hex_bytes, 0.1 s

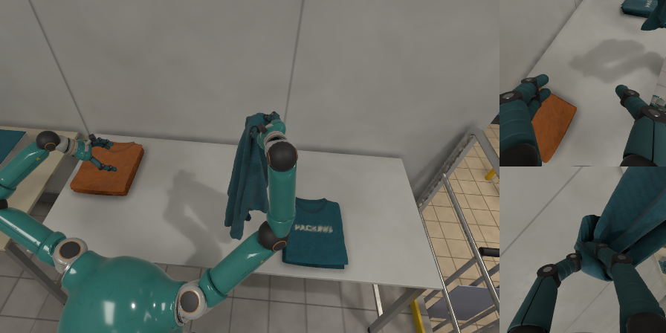R 69 632 756, -13 31 94, -63 71 -32, 0, tips 0 0 145, 12 10 150, -12 19 143. L -521 961 894, 59 71 38, 37 18 -91, 100, tips 0 59 145, 12 -58 147, -12 -58 147. Base. Camera 1332, 3 74 67, 100 -4 0

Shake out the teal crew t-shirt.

800800800800800800FEC800800800800800800800800800800800800800800800350800800800800800800800800800800800800
